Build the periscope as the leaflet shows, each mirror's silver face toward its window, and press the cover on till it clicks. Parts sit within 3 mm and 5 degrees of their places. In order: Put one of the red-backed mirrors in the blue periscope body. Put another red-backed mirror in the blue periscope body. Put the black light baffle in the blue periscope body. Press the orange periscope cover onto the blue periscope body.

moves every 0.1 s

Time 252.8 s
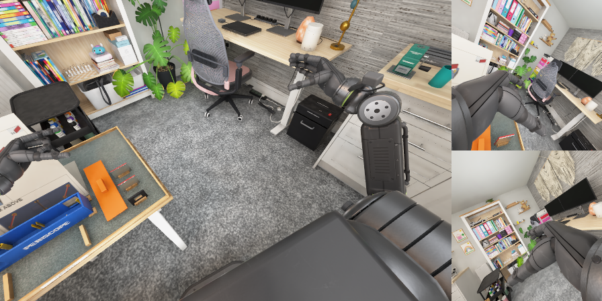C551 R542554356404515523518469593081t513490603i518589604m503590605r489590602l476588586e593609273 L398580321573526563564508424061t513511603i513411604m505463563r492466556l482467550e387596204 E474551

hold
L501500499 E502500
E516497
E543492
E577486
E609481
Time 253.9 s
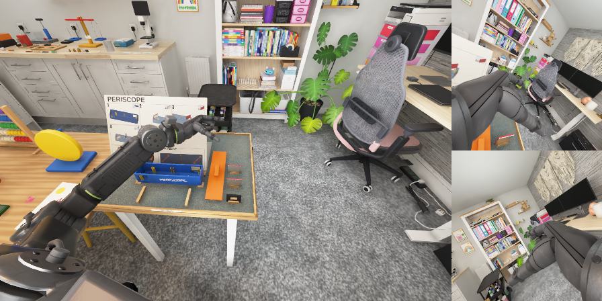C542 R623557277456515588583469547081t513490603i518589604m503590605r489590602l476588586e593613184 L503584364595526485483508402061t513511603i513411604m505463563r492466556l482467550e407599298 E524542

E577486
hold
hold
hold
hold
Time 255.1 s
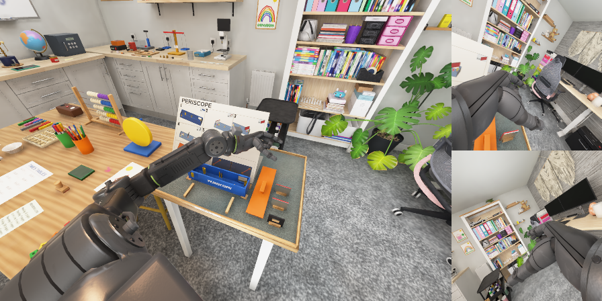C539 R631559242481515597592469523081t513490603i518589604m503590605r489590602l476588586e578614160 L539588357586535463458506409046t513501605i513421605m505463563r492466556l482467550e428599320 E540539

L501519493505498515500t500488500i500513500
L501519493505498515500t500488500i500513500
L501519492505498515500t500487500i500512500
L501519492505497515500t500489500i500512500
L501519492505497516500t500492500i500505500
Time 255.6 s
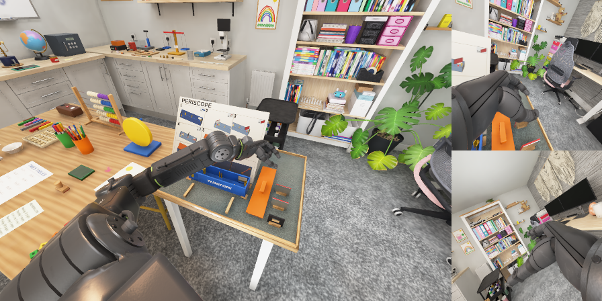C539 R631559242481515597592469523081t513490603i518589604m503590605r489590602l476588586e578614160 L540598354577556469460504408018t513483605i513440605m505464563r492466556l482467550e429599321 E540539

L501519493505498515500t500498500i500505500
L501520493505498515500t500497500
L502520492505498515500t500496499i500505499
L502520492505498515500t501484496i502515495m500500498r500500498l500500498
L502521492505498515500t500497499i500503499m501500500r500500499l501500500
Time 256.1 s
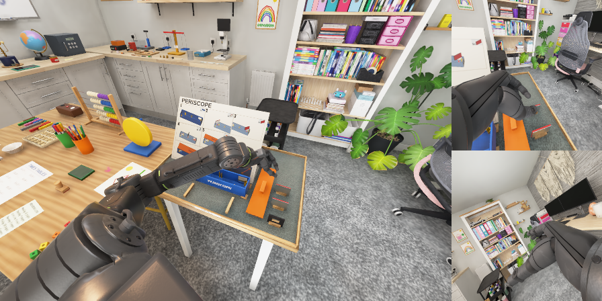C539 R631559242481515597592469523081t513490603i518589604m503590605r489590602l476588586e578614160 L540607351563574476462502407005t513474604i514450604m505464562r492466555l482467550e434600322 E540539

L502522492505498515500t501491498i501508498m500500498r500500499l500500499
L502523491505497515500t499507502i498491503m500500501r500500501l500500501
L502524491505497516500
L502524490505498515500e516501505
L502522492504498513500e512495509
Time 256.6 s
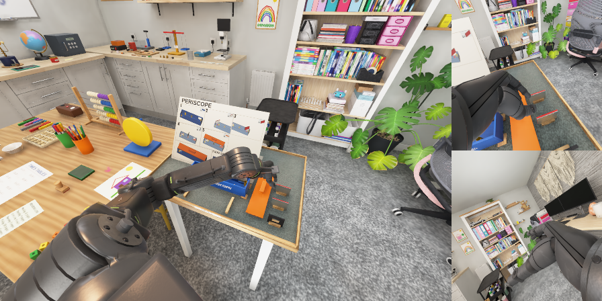C539 R631559242481515597592469523081t513490603i518589604m503590605r489590602l476588586e578614160 L541618348545588484466501406009t512476604i513446605m505463562r492466555l482467550e440602323 E540539

L501519493503499510500e508491510
L500512496502499507500e505493507
hold
hold
hold
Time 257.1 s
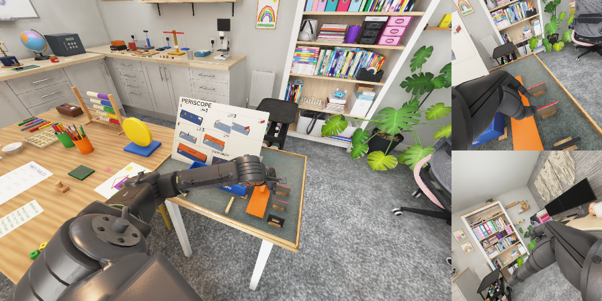C539 R631559242481515597592469523081t513490603i518589604m503590605r489590602l476588586e577614160 L541623346537592487467500406010t512477604i513445606m505463562r492466555l482467550e443600326 E540539

hold
hold
L499499499
hold
L498499499
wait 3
L505510497
L510521494
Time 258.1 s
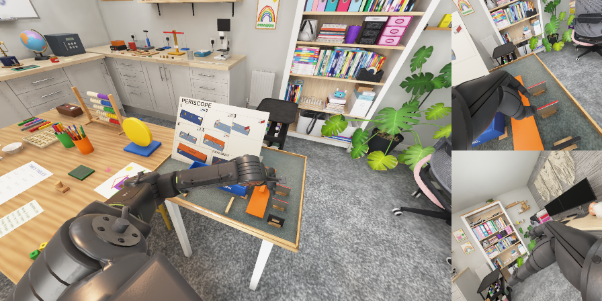C539 R631559242481515597592469523081t513490603i518589604m503590605r489590602l476588586e578614160 L541624346537592487467500406010t512477604i513445606m505463562r492466555l482467550e443600326 E540539

L513529492499501499500
L513529492
L511524494
L509518495
L505511496
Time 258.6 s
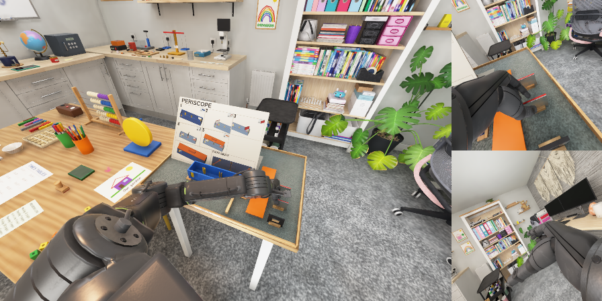C539 R631559242481515597592469523081t513490603i518589604m503590605r489590602l476588586e577614160 L547635343537592486466499406010t512477604i513445606m505463562r492466555l482467550e447606322 E540539

L502504498
hold
Lt500497500i500504500
Lt500495500i500506500
Lt500495500i501506500
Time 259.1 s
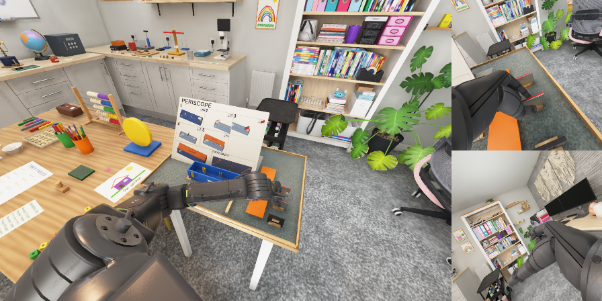C539 R631559242481515597592469523081t513490603i518589604m503590605r489590602l476588586e577614160 L547636343537592486466500406006t512475605i513448606m505463562r492466555l482467550e448607322 E540539

Lt500495500i501507500
Lt500495500i501506500
Lt500495500i501506499
Lt500495500
Lt501496498i501506498
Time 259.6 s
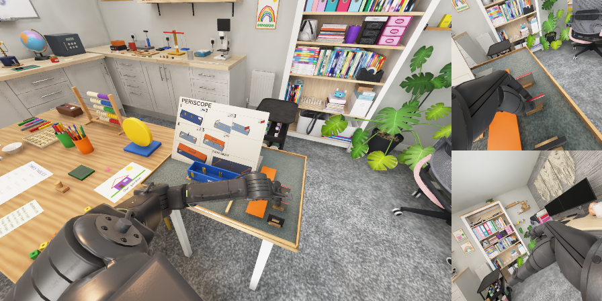C539 R631559242481515597592469523081t513490603i518589604m503590605r489590602l476588586e577614160 L547636343537592486466500406000t512469605i514455606m505463562r492466555l482467550e448607322 E540539

Lt501495498i501507498m500500498r500500498l500500498
Lt501494498i501508498m500500497l501500498
Lr500500497
Lm500500497l501500498
L499498500
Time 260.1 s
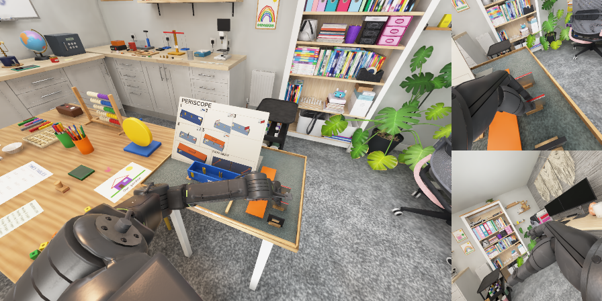C539 R631559242481515597592469523081t513490603i518589604m503590605r489590602l476588586e577614160 L547636343537592486466500406000t513470605i514456606m505463559r492467553l483467548e447607322 E540539

L499489500m500500498r500499498
L498478501
L491463504500499500500e497484513
L481456509500496501500i501505498m500500499r500499499l500499499e487468521
L463460518500491502500e470451525
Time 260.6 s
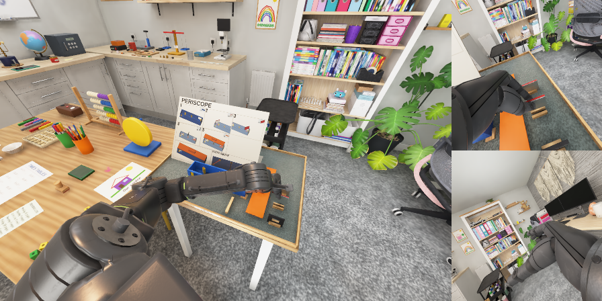C539 R631558242481515597592469523081t513490603i518589604m503590605r489590602l476588586e577614160 L545626344537592487468500405000t513470605i514457606m505463557r492466551l482467546e446602326 E540539

R498499500 L446472527500486503500e455445519
L433486533500482503500e446452506
L427495536500480503500e446459495
L426500537499479503500
L426501537499478504500
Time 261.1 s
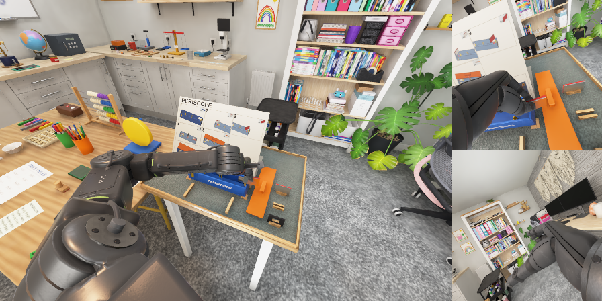C539 R631558242481515597592469523081t513490603i518589604m503590605r489590602l476588586e578614160 L519619358536593496492499400000t513471605i515458605m505463557r492465550l482466546e425582328 E540539

L426501537500478504500
L426501536500478504500
L427501536500478504500
L429502535500479504500
L435501532500481504500
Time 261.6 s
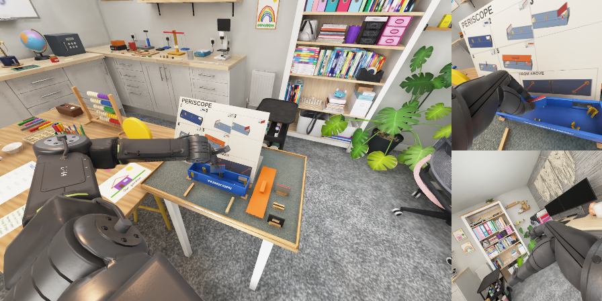C539 R631559242481515597592469523081t513490603i518589604m503590605r489590602l476588586e578614161 L487620375531595507525499403000t512471605i515458605m505463557r492465550l482466546e410564322 E540539

L444501528501483503500
L457500521501487503500
L470500515500491502500
L483499508500495501500
hold
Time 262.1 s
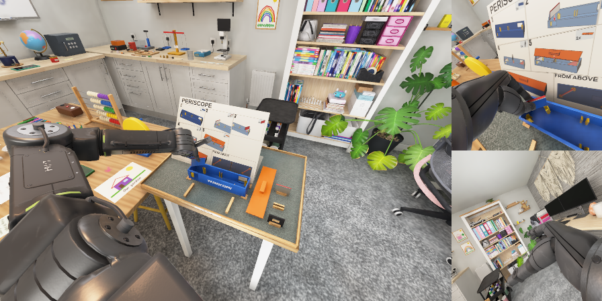C539 R631559242481515597592469523081t513490603i518589604m503590605r489590602l476588586e578614160 L469621384526596512542500409000t512471605i515458605m505463557r492465550l482466546e406557319 E540539

hold
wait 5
L500500498
hold
hold
hold
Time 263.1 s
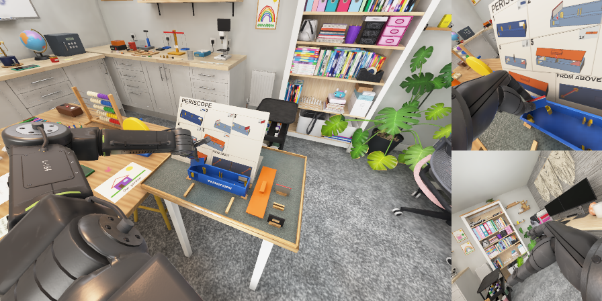C539 R631559242481515597592469523081t513490603i518589604m503590605r489590602l476588586e578614160 L469621384526596512543500410000t512471605i515458605m505463557r492465550l482466546e406556319 E540539

L499502500496496499500
L498506501493493497500
L498511501492492496500
L497514500494494497500
L498513499
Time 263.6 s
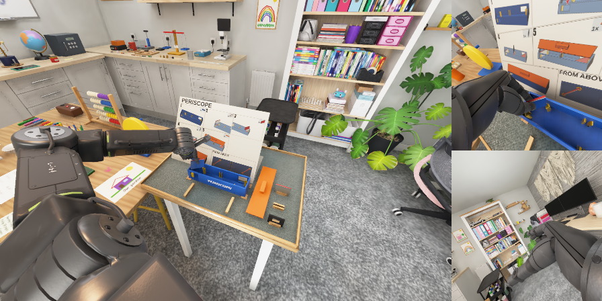C539 R631559242481515597592469523081t513490603i518589604m503590605r489590602l476588586e578614160 L468625384529596506550491414000t512471605i515457605m505463557r492465550l482466546e407559319 E540539

L498509499
L499506499
L500504499t502492498i500504499
L501502499
L502501500
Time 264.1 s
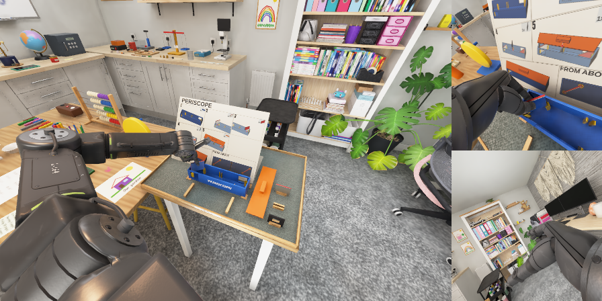C539 R631559242481515597592469523081t513490603i518589604m503590605r489590602l476588586e578614160 L468627384529596506550490414000t513470605i514456606m505463557r492465550l482466546e408561320 E540539

L502500500
L502500500
L501502500
L500505499
L499505499
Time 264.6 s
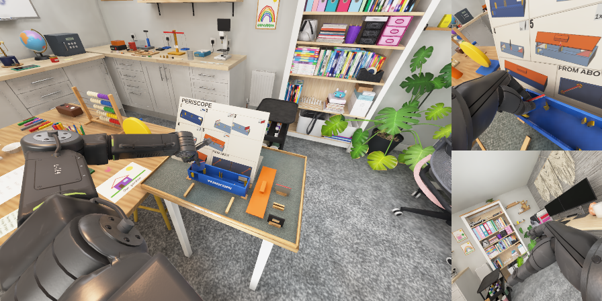C539 R631559242481515597592469523081t513490603i518589604m503590605r489590602l476588586e578614160 L469629385529596506550490414000t513470605i514456606m505463557r492465550l482466546e408562320 E540539

hold
hold
hold
L499497499
L499494499
L499493499t500492497
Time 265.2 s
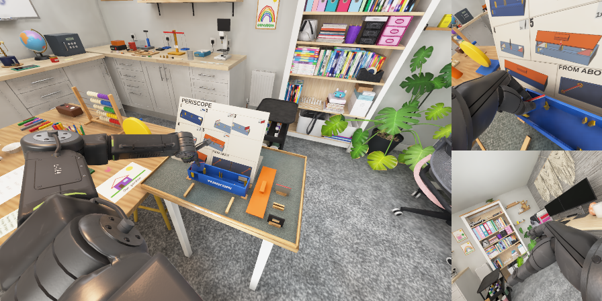C539 R631559242481515597592469523081t513490603i518589604m503590605r489590602l476588586e578614160 L469628385529596506550490414000t513470605i514456606m505463557r492465550l482466546e408562320 E540539

hold
L500498499
hold
hold
L499500499503502500500
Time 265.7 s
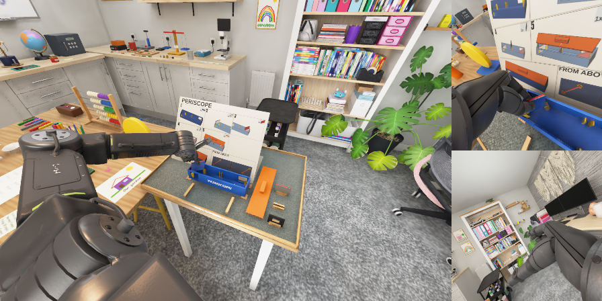C539 R631559242481515597592469523081t513490603i518589604m503590605r489590602l476588586e578614160 L469628385529596506550490414000t513469604i514456606m505463557r492465550l482466546e408562320 E540539

L499500498506504500500
L499500497507505500500
L500500496507505499500
L501500498
hold
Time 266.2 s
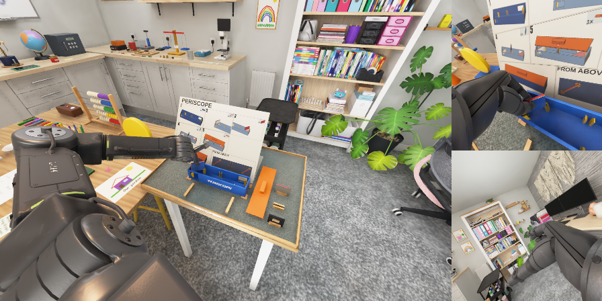C539 R631559242481515597592469523081t513490603i518589604m503590605r489590602l476588586e578614160 L469628384530595513545498411000t513469604i514456606m505463557r492465550l482466546e407559319 E540539

L502501499501501500500
hold
L500503499
L499505499
L499505499
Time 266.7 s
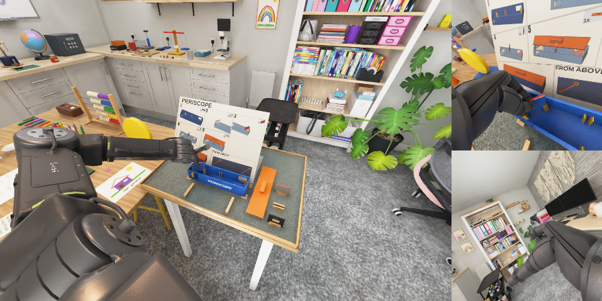C539 R631559242481515597592469523081t513490603i518589604m503590605r489590602l476588586e578614160 L469629384530595513544499410000t513469604i514456606m505463557r492465550l482466546e407560319 E540539

hold
hold
hold
L498502498
L496505498
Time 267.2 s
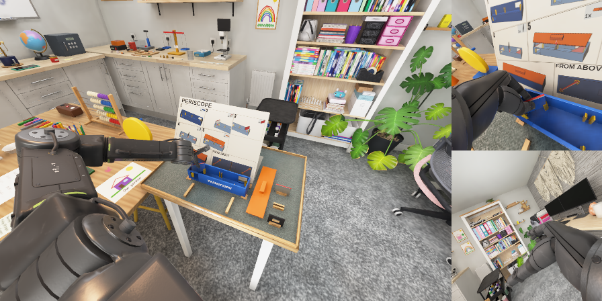C539 R631559242481515597592469523081t513490603i518589604m503590605r489590602l476588586e578614160 L469630384530595513544499410000t513469604i514456606m505463557r492465550l482466546e407560319 E540539

L496508498
L498509499
L499509499
L499509499t501495499i501505499
Lt500498500i500502500
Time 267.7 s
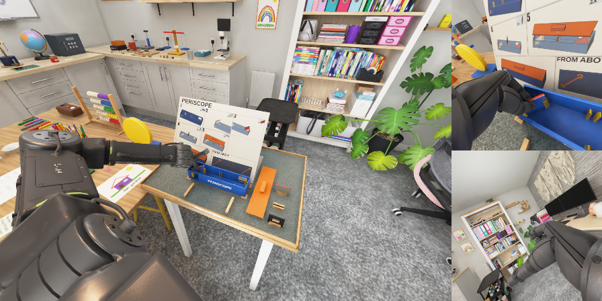C539 R631559242481515597592469523081t513490603i518589604m503590605r489590602l476588586e578614160 L468634384530595513544499410000t513470605i514456606m505463557r492465550l482466546e407561319 E540539

Lt500501500i500499500
L500500499i500498500
Lt500502499i500498500
Lt500502500i499498500
Lt500505500i499494500m500500501r500500501l500500501
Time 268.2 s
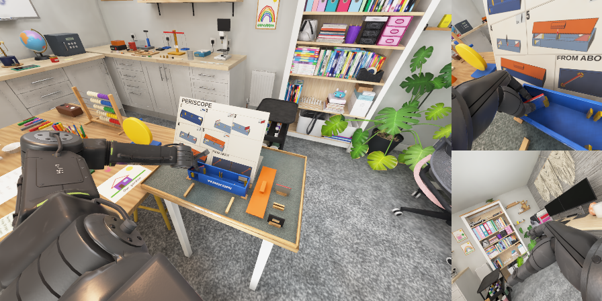C539 R631559242481515597592469523081t513490603i518589604m503590605r489590602l476588586e578614160 L468635384530595513544499410001t512472604i513453606m505463557r492465550l482466546e407562320 E540539

Lt500505500i499493500m500501503r500500502l500501502
Lt500502500m500500504l500501503
Lm500500504r500500502
Lm500500502
Lm500500502r500500502l500500502
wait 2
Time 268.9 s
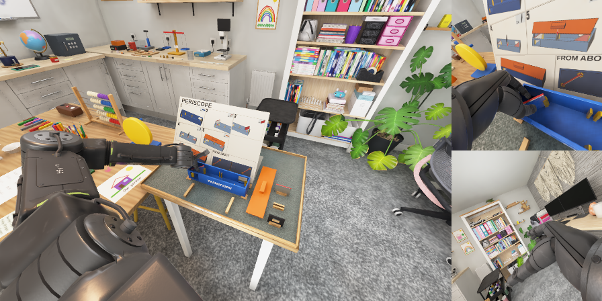C539 R631559242481515597592469523081t513490603i518589604m503590605r489590602l476588586e578614160 L468635384530595513544499410007t512475605i513446606m505464562r492465554l482467550e407562320 E540539

L500489499t500502500i500499499r500501501
L502478498
L515468495500504503500
L531467491500508507500i500499500
L552476486500514512500
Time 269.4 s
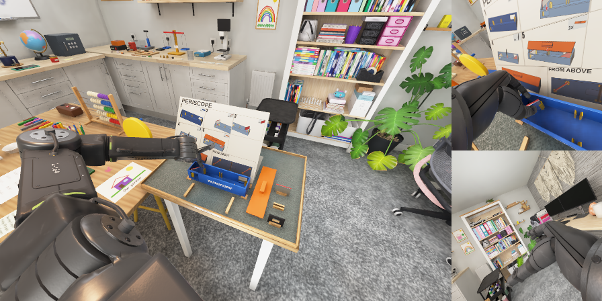C539 R631559242481515597592469523081t513490603i518589604m503590605r489590602l476588586e578614161 L475625382526596512539501408009t512477605i513446605m505464563r492466555l482467550e408561320 E540539

L565488482499517515500
L563497482499517514500e541538525
L553500484499514511500e540508527
L543499487500512509500e536483527
L538499488500511509500e536473526
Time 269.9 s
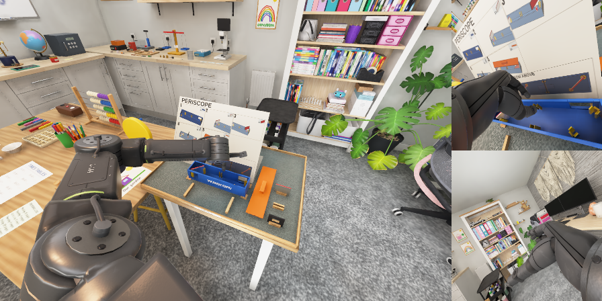C539 R631558242481515597592469523081t513490603i518589604m503590605r489590602l476588586e578614160 L498624375509599506517505402009t512477605i513446605m505464563r492466555l482467550e423571330 E540539

L548499486500513511500e550466529
L561500483499516514500e570461531
L572499480500519517500e583462527
Re501500500 L576499479500520518500e592463517
L576502477500520517500e596465506
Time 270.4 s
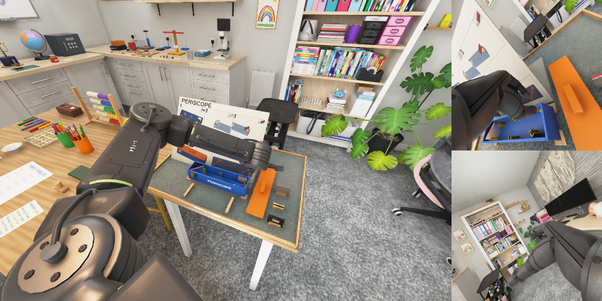C540 R631559242481515597592469523081t513490603i518589604m503590605r489590602l476588586e577614160 L526625367488599506490505401009t512477605i513446605m505464563r492466555l482467550e452557341 E540539

L575505477500519515500e596470495
L568507479500516513500e588478486
L560508482500513511500e576488481
L547508486500510508500e556498482
L533506489500508505500e539503486
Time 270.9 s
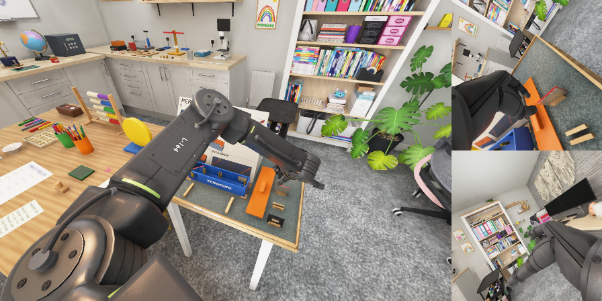C539 R631559242481515597592469523081t513490603i518589604m503590605r489590602l476588586e577614160 L552628360472595510469501405009t512477605i513446605m505464563r492466555l482467550e488548337 E540539

L519504493e520505492
hold
hold
hold
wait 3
L497499500
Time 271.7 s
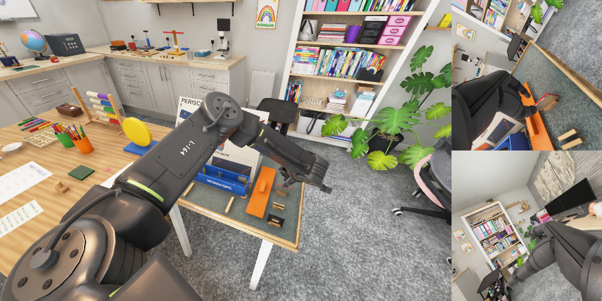C539 R631558242481515597592469523081t513490603i518589604m503590605r489590602l476588586e577614160 L555629359471595511467500406009t512477605i513446605m505464563r492466555l482467550e493549335 E540539

hold
hold
L498500500
hold
hold
L499508500499500501500
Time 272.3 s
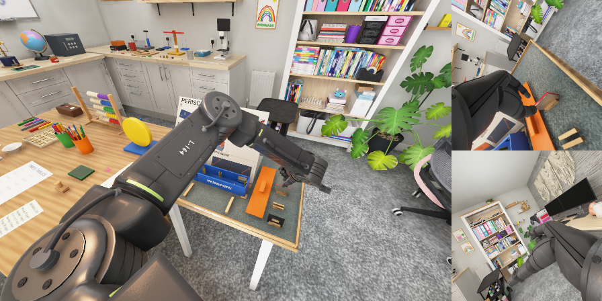C539 R631558242481515597592469523081t513490603i518589604m503590605r489590602l476588586e577614160 L555629359471595511467500406009t512477605i513446605m505464563r492466555l482467550e493549335 E540539

L500516500
L500520500
L499518500
L499511499
L498505499
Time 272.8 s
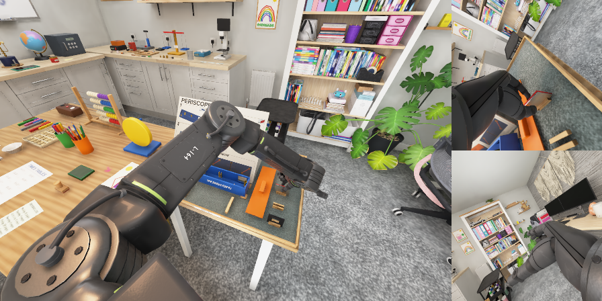C539 R631558242481515597592469523081t513490603i518589604m503590605r489590602l476588586e577614160 L555636359470595510467499406009t512477605i513446605m505464563r492466555l482467550e494554334 E540539

hold
Lt500497500i500501500
Lt500494500i500503500
Li500504500
Lt500495500
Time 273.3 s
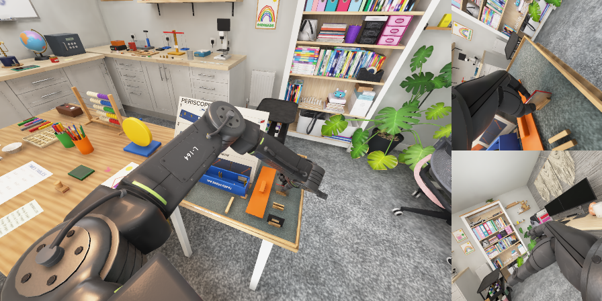C539 R631558242481515597592469523081t513490603i518589604m503590605r489590602l476588586e577614160 L555636359470595510467499406003t512471605i513449605m505464563r492466555l482467550e494554334 E540539

Lt500495500i500504500
Lt500495500i500504500
Lt500495500i500504500
Lt500495500i500504500
L499500500t500497499i500503499
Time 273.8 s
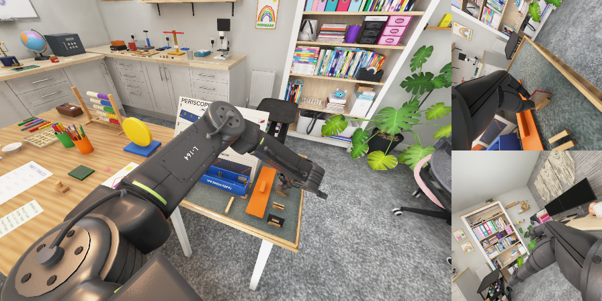C539 R631558242481515597592469523081t513490603i518589604m503590605r489590602l476588586e577614160 L555636359470595510467499406000t512467605i513452606m505464563r492466555l482467550e494554334 E540539

Lt501495498i501505498m500500498r500500498l501500498
Lm500500497
Lt501492498i501507498r500500497
Lm500500497l500500498
hold
Lt501493498m500500498r500499498l500500498
hold
L499498500
L499490500
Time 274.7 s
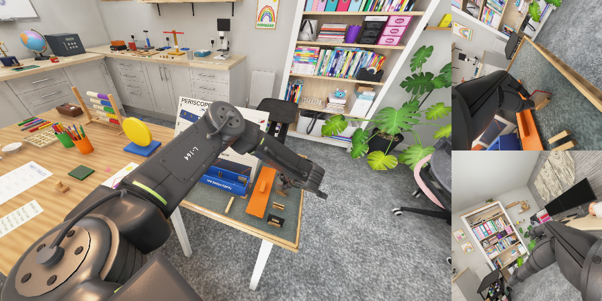C539 R631558242481515597592469523081t513490603i518589604m503590605r489590602l476588586e577614160 L555636359470595510467499406000t512466605i513452606m505463558r492465551l482467546e495554334 E540539

L498480500
L493466501500503500500e487477504
L486457501500507500500e478468506
L480459501501517500500
L475470501502526500500
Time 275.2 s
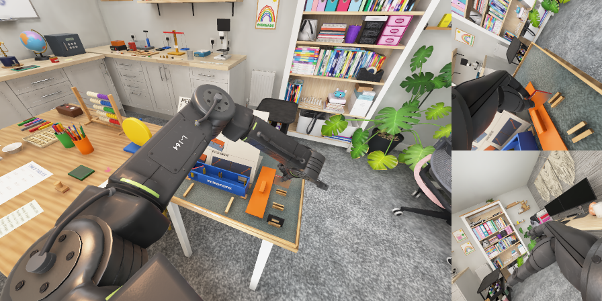C539 R631559242481515597592469523081t513490603i518589604m503590605r489590602l476588586e577614160 L552623359471595513459500409000t512466605i513452606m505463558r492465551l482467546e487544337 E540539

L474483501502533500500e446488512
L475493501501536500500e439507513
L476498501501537500500e437517511
L476501501502537500500
L476501502502536499500e442514501
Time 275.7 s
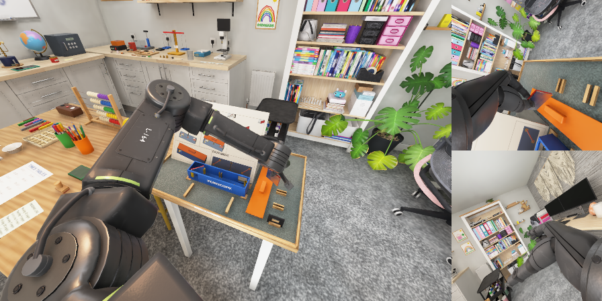C540 R631559242481515597592469523081t513490603i518589604m503590605r489590602l476588586e577614160 L542619360482594528419502442000t512466605i513452606m505463558r492465551l482467546e462545341 E540539

L475502501502536499500e445511497
L475501501502537499500e447512494
L475501502502537500500e452510492
L475501502501537500500e459510491
L476502503501537500500e466510491
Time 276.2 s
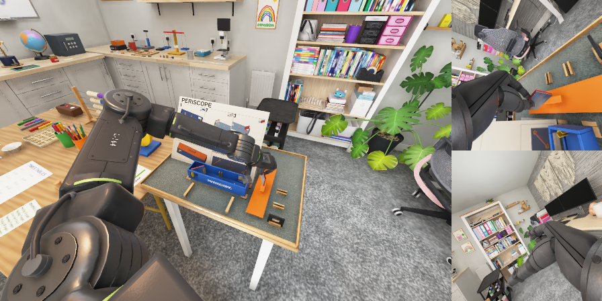C539 R631558242481515597592469523081t513490603i518589604m503590605r489590602l476588586e578613160 L533619361500593536400503493000t512466605i513452606m505463558r492465551l482467546e441549339 E540539

L476501503501537499500e471510491
L477501504502536499500
L477500504502536499500
L477500503502536499500
L478500502501537499500
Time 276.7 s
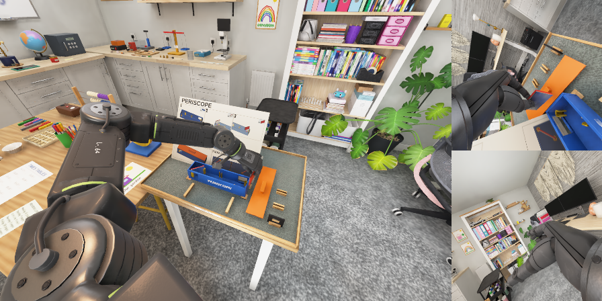C539 R631559242481515597592469523081t513490603i518589604m503590605r489590602l476588586e578614160 L523620362519592533411502546000t512466605i513452606m505463558r492465551l482467546e430555335 E540539

L478500502501538498500
L478500503501537499500
L479500503501535499500
L482500502501529500500
L487500501500522500500e511500505
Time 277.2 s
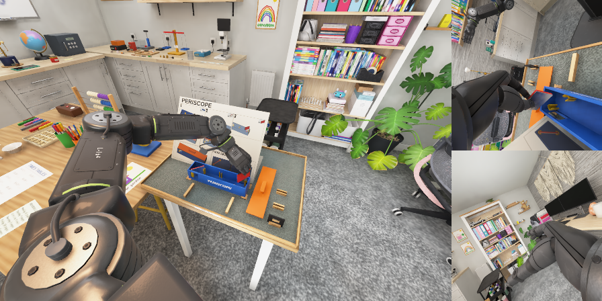C539 R631559242481515597592469523081t513490603i518589604m503590605r489590602l476588586e578614160 L515620363535591521446501584000t512466605i513452606m505463558r492465551l482467546e430559335 E540539

L492500500500513500500
hold
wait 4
L500500499
hold
hold
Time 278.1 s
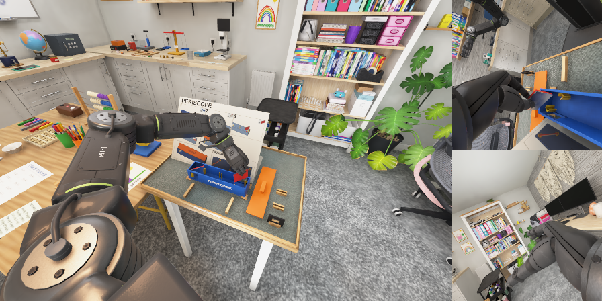C539 R631559242481515597592469523081t513490603i518589604m503590605r489590602l476588586e577614160 L513620363537591517456501590000t512466605i513452606m505463558r492465551l482467546e432559336 E540539

L499505501498501499500
L498511503497502497500
L498514504
L499514502
L500511500
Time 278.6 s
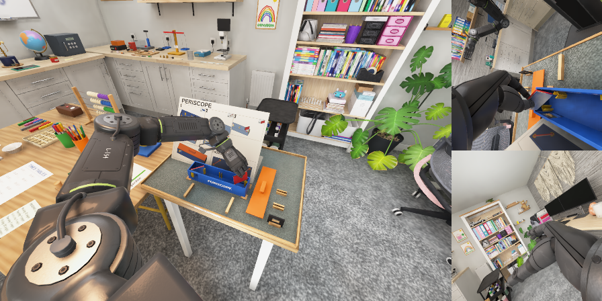C540 R631559242481515597592469523081t513490603i518589604m503590605r489590602l476588586e577614160 L513625364540591514458505591000t512466605i513452606m505463558r492465551l482467546e434561337 E540539

L500508499500500500500
L500505499
L500504500
L498503499
hold
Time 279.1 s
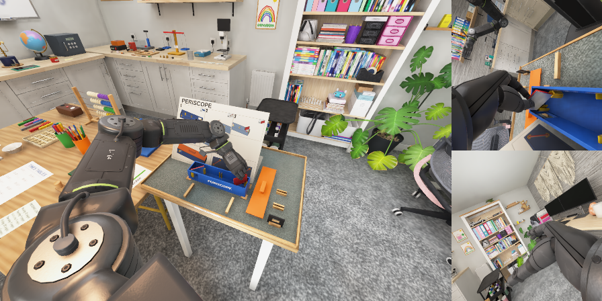C539 R631559242481515597592469523081t513490603i518589604m503590605r489590602l476588586e577614160 L513628365540591513458505591000t512466605i513452606m505463558r492465551l482467546e435563337 E540539

L497500498
L497500498
L498503499
L499506499
hold
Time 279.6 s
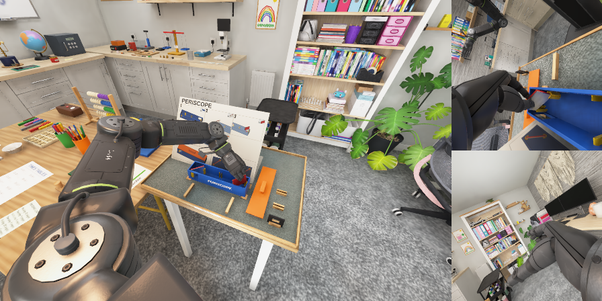C539 R631559242481515597592469523081t513490603i518589604m503590605r489590602l476588586e577614160 L512629364540591514458505591000t512466605i513452606m505463558r492465551l482467546e434563337 E540539

hold
L500500499
hold
hold
L501502501
